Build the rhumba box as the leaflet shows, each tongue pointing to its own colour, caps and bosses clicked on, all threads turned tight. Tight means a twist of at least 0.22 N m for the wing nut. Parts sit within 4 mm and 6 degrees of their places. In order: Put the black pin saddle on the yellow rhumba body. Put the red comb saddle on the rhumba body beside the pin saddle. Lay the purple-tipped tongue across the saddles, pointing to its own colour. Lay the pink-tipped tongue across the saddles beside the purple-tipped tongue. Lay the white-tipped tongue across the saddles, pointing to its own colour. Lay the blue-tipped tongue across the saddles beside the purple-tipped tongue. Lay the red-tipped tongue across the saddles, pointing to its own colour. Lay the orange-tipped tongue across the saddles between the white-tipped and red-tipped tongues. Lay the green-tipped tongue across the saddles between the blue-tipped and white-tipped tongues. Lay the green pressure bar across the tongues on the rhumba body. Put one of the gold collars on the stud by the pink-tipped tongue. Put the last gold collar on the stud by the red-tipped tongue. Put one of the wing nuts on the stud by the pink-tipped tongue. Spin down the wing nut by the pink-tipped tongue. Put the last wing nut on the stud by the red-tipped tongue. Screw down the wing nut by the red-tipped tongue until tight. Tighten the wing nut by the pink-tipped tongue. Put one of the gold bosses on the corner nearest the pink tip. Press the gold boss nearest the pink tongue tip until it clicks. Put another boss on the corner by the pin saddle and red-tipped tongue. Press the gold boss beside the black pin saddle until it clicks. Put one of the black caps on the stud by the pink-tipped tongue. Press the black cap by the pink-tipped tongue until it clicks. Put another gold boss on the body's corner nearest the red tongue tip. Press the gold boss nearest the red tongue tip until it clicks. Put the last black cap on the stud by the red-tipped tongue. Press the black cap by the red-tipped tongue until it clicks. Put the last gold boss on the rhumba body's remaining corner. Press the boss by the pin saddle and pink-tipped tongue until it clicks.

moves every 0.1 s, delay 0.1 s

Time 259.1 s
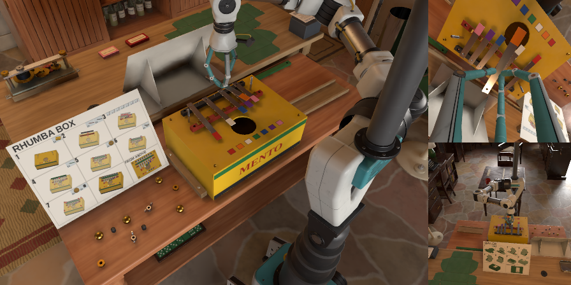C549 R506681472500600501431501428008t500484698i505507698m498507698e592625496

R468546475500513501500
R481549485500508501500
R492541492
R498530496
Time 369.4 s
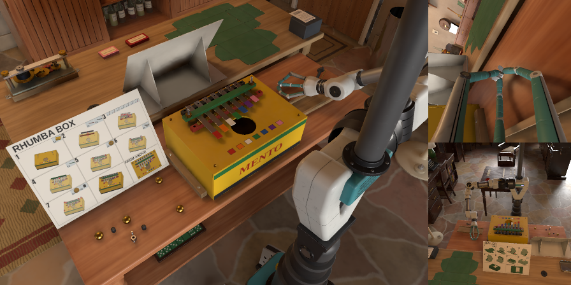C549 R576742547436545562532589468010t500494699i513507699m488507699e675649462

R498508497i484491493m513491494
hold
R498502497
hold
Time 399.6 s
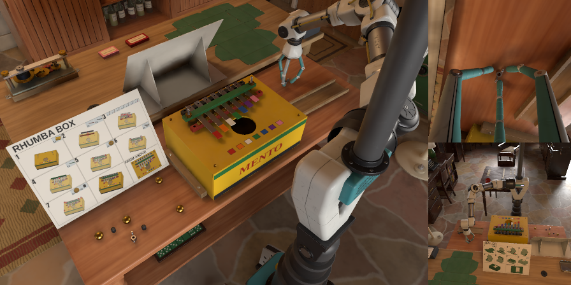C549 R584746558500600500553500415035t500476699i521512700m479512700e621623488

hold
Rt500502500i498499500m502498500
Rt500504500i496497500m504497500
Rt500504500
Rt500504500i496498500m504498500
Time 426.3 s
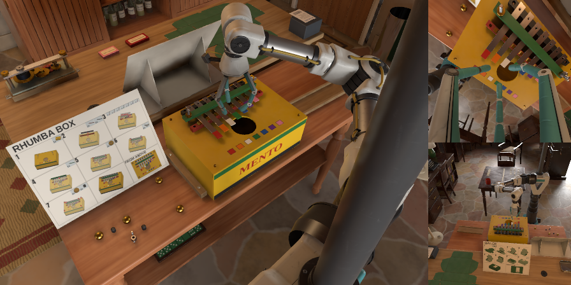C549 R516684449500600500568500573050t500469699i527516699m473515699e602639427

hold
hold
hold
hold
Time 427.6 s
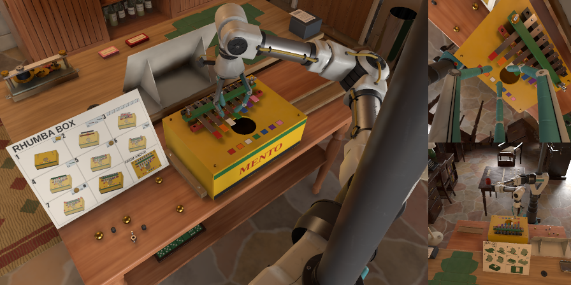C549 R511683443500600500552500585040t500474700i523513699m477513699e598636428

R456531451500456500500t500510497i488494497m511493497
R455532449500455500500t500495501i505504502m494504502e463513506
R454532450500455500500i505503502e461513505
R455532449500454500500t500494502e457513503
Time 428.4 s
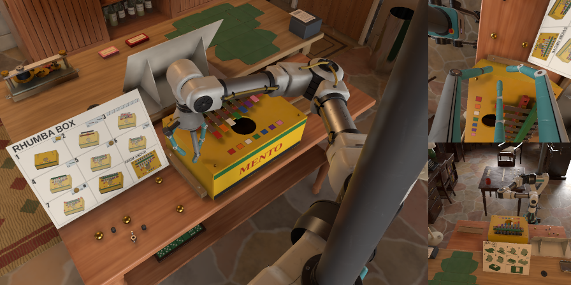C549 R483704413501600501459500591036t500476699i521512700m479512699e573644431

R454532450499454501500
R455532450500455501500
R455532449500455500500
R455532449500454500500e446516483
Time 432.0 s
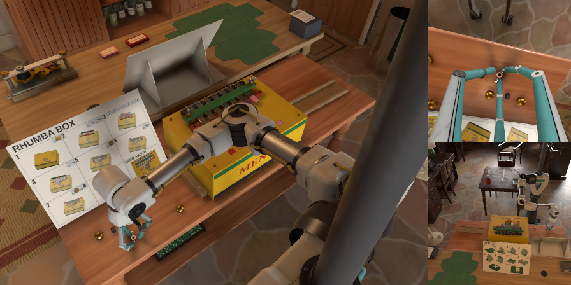C549 R440746366500600500406500466021t500484699i515509699m485509699e521666410

Rt500505500i496497500m504498500
Rt500505500i496497500m504498500
Rt500499500i500499500m504497500
Rm504496500
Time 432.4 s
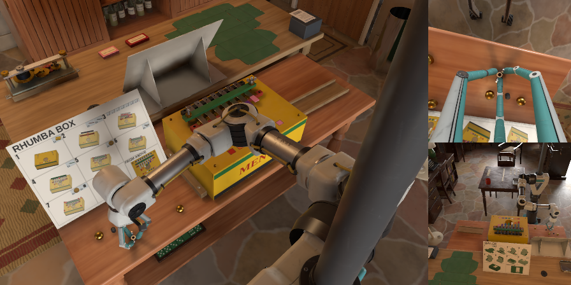C549 R440746366500600500406500466014t500487700i512507700m488508700e521666410

Rm505496500
Rm505496500
Rt500505498i495498498m504497498
Rt500511496i487493495m511493494
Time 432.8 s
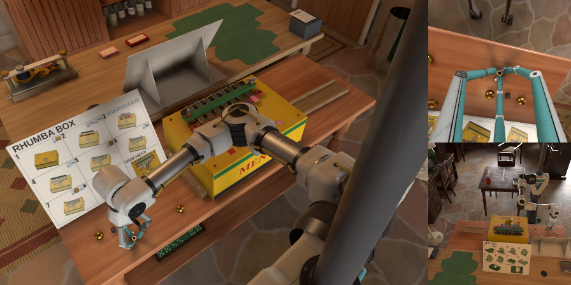C549 R440746366500600500406500466013t500485700i513507700m492505700e521666410

Rt500516494i479489491m518489490
Rt500516494i479487491m520489490
Rt500515495m519490491
hold
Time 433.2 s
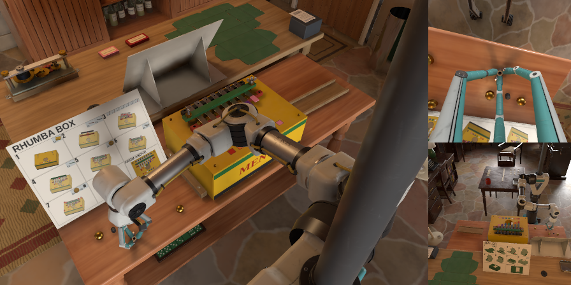C549 R440746366500600500406500466009t500488698i511507699m493504699e521666410

hold
Rt500507498i489493496m510495496
Rt500499500i499500500m500499500
Ri501500500m499500500
Rt500499500i501501500m499501500
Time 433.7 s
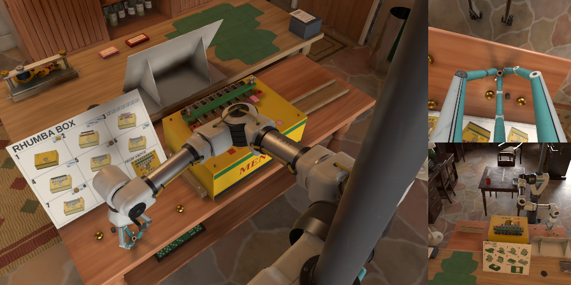C549 R440746366500600500406500466010t500487699i512507699m493504699e521666410

Rt500499500i502501500m499501500
Rt500498500i502501500m498501500
Rt500497500i503501500m497502500
Rt500499500
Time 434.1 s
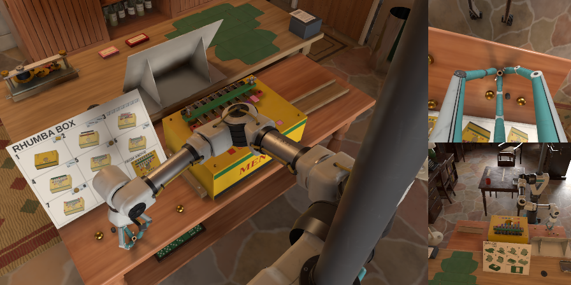C549 R440746366500600500406500466015t500485699i514508699m491505699e521666410

Rm499501500
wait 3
R501499498500504499500
R501500497500508499500
R501500497500510500500m499500500
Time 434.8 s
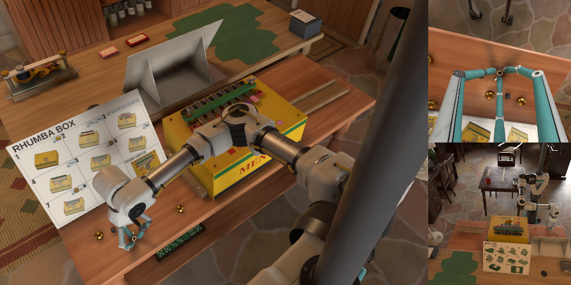C549 R440746366500600500406500466019t500484699i516509699m489507699e521666410

R501500497500509500500t500499500i499500500m496502500
R501499497500507500500
R501499498500505500500m496502500
hold
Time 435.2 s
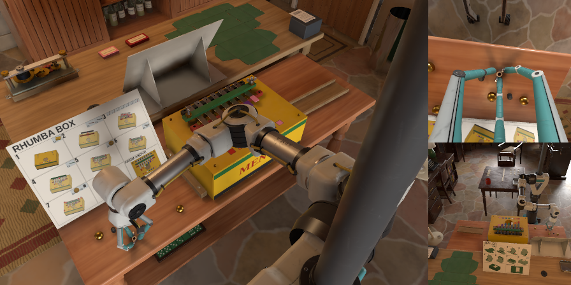C549 R441746366500600500403500476021t500483699i515509699m486508699e521667410

Ri501500500m498501500
Rm500500501
Rm501500500
hold
hold
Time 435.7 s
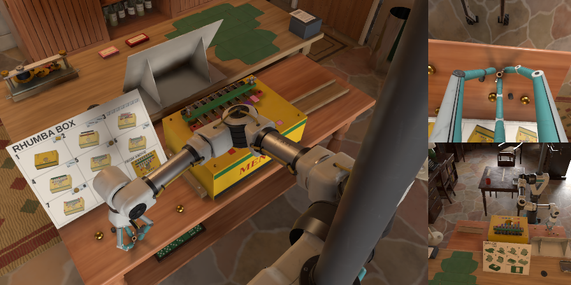C549 R441746365500600500402500478022t500483699i516509699m485509699e521667410

Rt500503501i496498501m503498501
hold
Rt500504500i496498500m504498500
Rt500505500i495497500m505497500
Rt500501500i495497500m505497500
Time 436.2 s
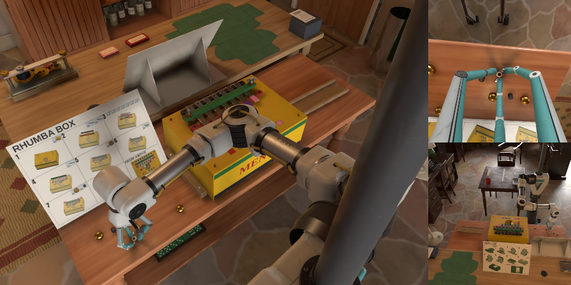C549 R441746365500600500402500478016t500486700i513507700m487508700e521667410

Ri499499500m505497500
Rm506496499
Rt500506498i494496497m505496497
Rt500511496i486492494m511493495
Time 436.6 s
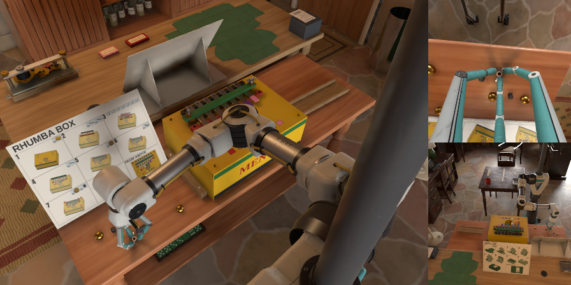C549 R441746366500600500402500478013t500486700i512507700m490506700e521667410

Rt500516495i480489492m516490493
Rt500515495i480488492m517490493
Ri481487492
Ri483486492m518491492
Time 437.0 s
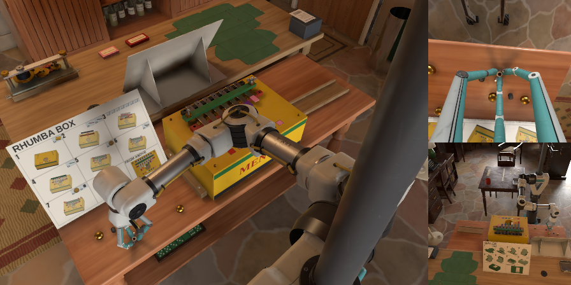C549 R441746365500600500402500478010t500488699i509507700m491505699e521667410

hold
hold
R501490501
R503480505501498500500
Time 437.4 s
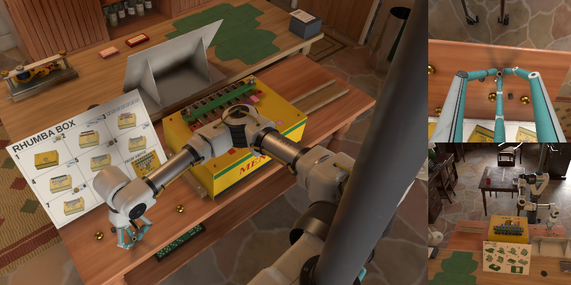C549 R441746365500600500402500478010t500488699i510507700m491505699e521667410

R509470519501494500500
R515465533500489500500e522476520
R520462547500484500500e532473525
R524461555500481499500e538472527
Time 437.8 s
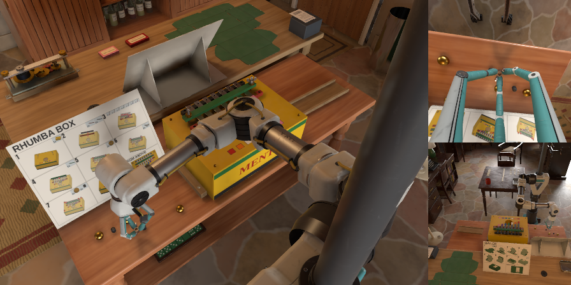C549 R444738372500600500404500471010t500488699i510506700m491505699e524663413

R526460558500480499500i483486492m518492493e540473525
R527461559500479499500e541475523
R526460560500479500500e541475520
R526460560500479500500
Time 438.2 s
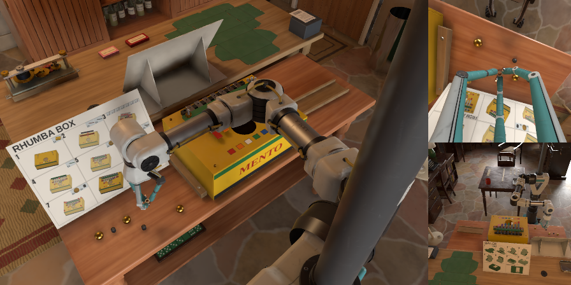C549 R451726390500600500413500451010t500488699i511506700m492506699e536654422

R526460560500479500500
R526460560500479500500
R527461560500479499500i481487491m516491493
R527460560501479499500
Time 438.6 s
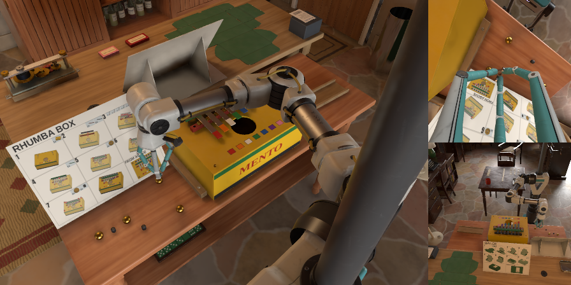C549 R458715407500600499424499435010t500488699i511506700m492506699e548647427

R527460560501479500500
R526460560501479500500e527480505
R526460560501479500500
R526460560500479500500
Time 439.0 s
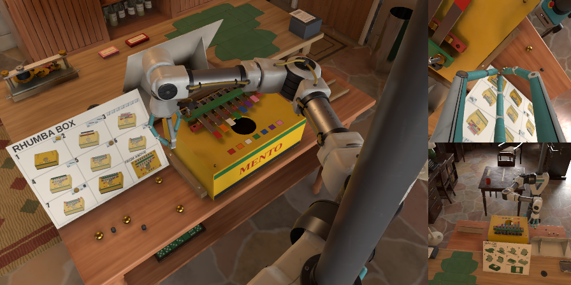C549 R468702429500600500443500418009t500488699i511506700m492506699e558641429

R526460559500479500500
R526462558500480500500
R524474552501482500500
R520487543501485500500
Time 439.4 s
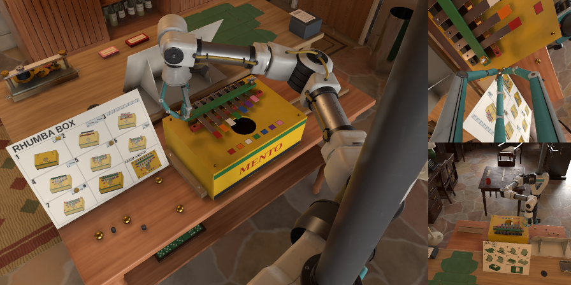C549 R476690448500600499462499407009t500488699i511506700m492506699e564636430

R513502528501489499500
R507509514
R502509505
R500505500
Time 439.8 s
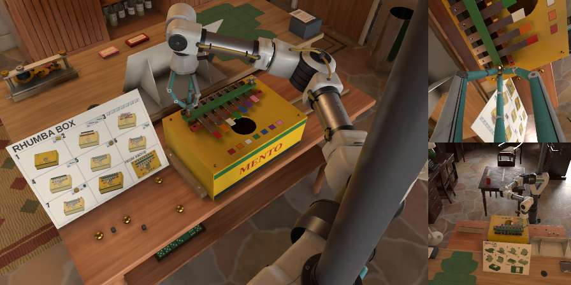C549 R480690457500600499473499404009t500488699i511506700m492506699e566636430

hold
Rt501514495m515492494
R500499498
hold
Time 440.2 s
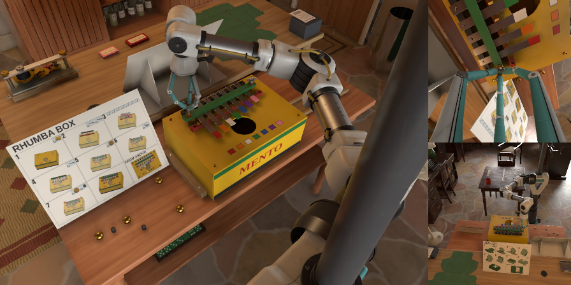C549 R480691458501600500473500404010t500488699i511506700m492506699e566637430

hold
R500502498499500499500
R499506498498500497500
R499511498e491502500
R498514498e494503500
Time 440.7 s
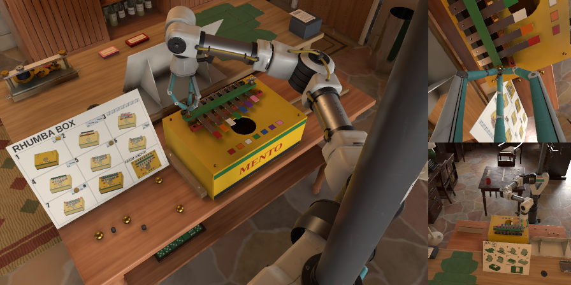C549 R480692458502600499473499404010t500488699i511506700m492506699e565637430

R499514499
R500512499
R501508499
hold
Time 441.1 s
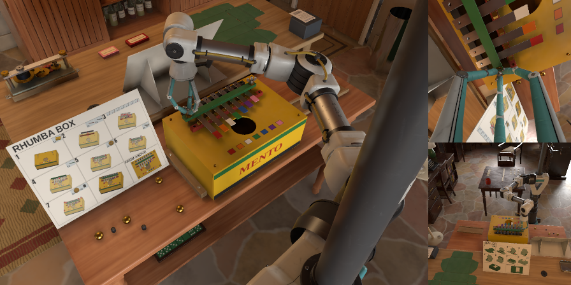C549 R480697458503600498473499404010t500488699i510506700m492506699e564638430

R500501498
hold
Rt501514495i481486491m514491494
hold
R500500499500503500500
R500500499500516500500
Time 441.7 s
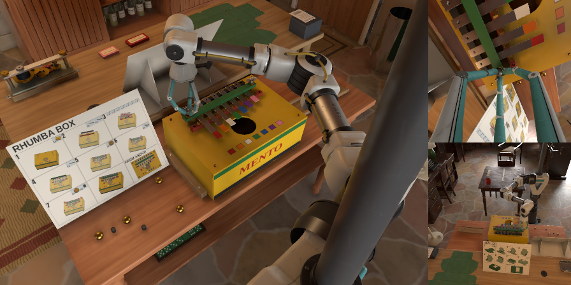C549 R480698458503600498473499404010t500488699i510506700m492506699e564638430

R501499499500534500500
R501499500500553500500
R501499500500567500500e505500500
R501499500499575500500t501513495i479489491m512488494
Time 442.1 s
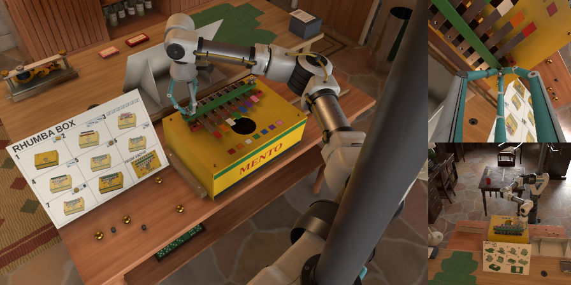C549 R480698458502600497441499419010t500489699i511503700m493509699e565639430

R502499500499578500500t501513496i478492491m511485494
R502499500499580500500t501513496e508501501
R502499499499580500500t501512496i479493492m510485494
R502499499500581500500t501513496i478492491m512484494
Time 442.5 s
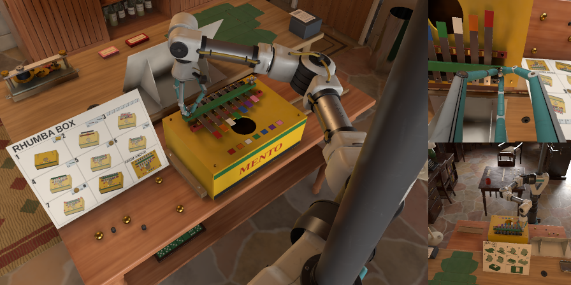C549 R480698458499600496401499490010t500489699i511503700m493509699e567639430

R503499499500581500500t501513496e510499501
R503500498500581500500t501513495i477493491m511483493
R503500498499580500500t501513495
R503500498499580501500t501513495i477493491m511483493e507499501
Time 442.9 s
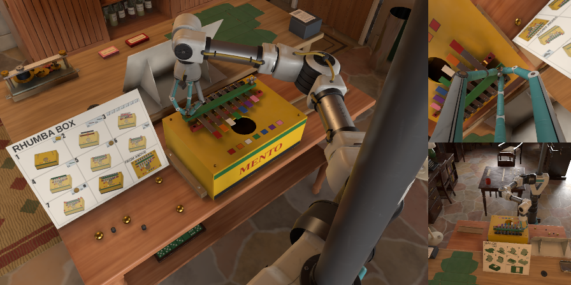C549 R480698458496600498428499569010t500489699i511504700m493508700e570638431

R502500497499580500500t501513496m512483493
R502500497500581500500t501513496m512483493
R502500497500581500500t501513496i477493491e501499500
R502500496500581500500t501514496m512483493
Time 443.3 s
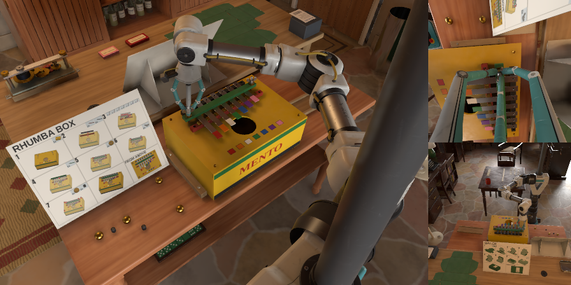C549 R480698458495600501505499600010t500488699i510505700m492507700e572638431

R501500496499580500500t501514495
R500500496499580500500t501514495i481490491m510483493e496499499
R499500496499576500500t501515495i484487492m510484494e494498499
R499500496500557500500t501515495i485487493
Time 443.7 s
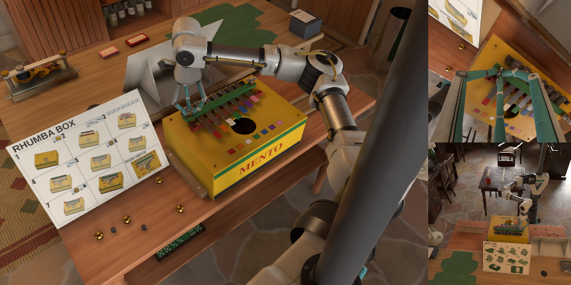C549 R481698458497600504579500561009t500487699i505508698m492506699e571638431

hold
Rt501515495i486487493m510485494
Rt501516495
hold
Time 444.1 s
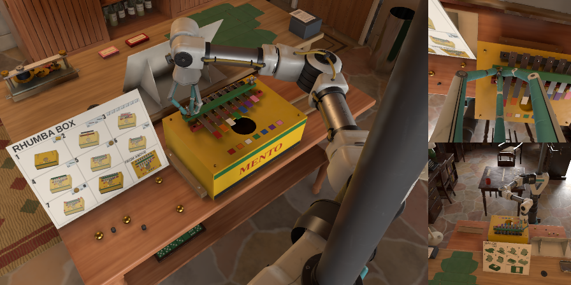C549 R481698458499600505596500527009t500487699i505507699m492505699e570637430

Rt501516494i487486493
R499500497499500499500t501512496i490490495m508490496
R499500498497500499500t500504499i497497499m502496499
R498499499495500499500t500499500i500501500m499500500
R498498499t500499500i501501500m499500500
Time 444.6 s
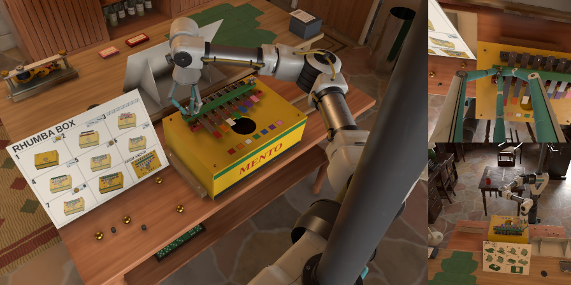C549 R481698458499600504597500525009t500486700i506507699m492506700e569637430

R499497499t500498500i501500500m498500500
R499495498t500498500i502500500m498500500
R500494498t500495500i506502500m493502500
R500494501t500490500i513505500m486505499
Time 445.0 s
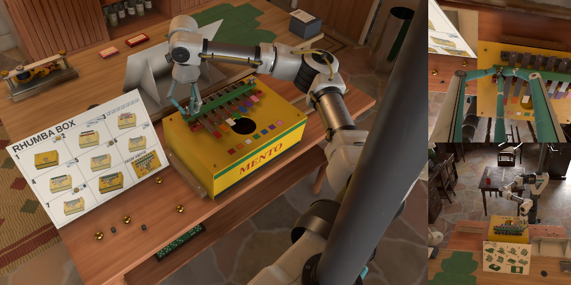C549 R480697458500600500597500526014t500484700i508509699m490508700e568637430

R502494504t500486500i516506500m481508499
R505495508i513505500m485507499
R507496511m495503500
R512497513m501500501
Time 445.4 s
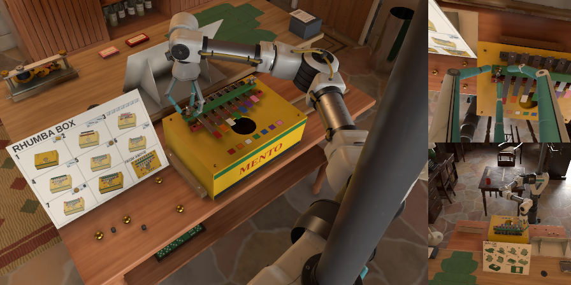C549 R481696459500600500597500526049t500469700i525515699m471516699e568636430

R516498513500499500500
R520498510500495500500
R522498507500491500500m501500500
R523498502500484500500
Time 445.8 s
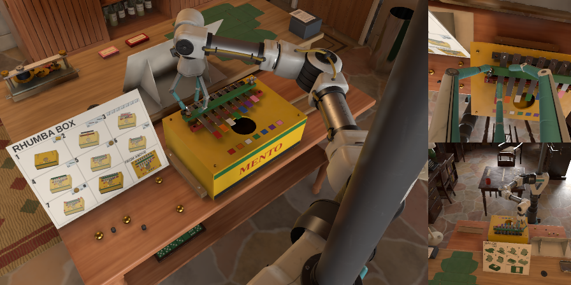C549 R485696463499600500596501527052t500466700i527516699m472516700e571636430

R522498497500478500500t500505499
R516498490500473500500t500506499
R507499485500471500500t500507499e510500500
R495500483500470500500
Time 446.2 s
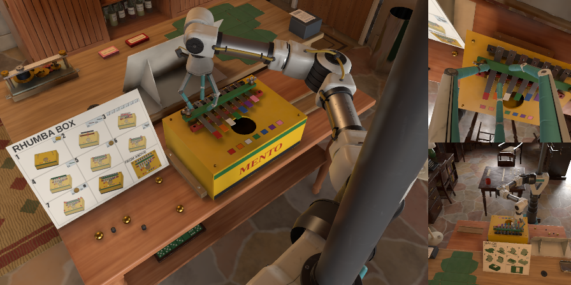C549 R491695464499600500591501542052t500466700i527516699m472516700e577637431

R486501484501470500500
R478501490501470499500t500497500
R474501496500470499500t500495501
R473501503500470499500t500493501
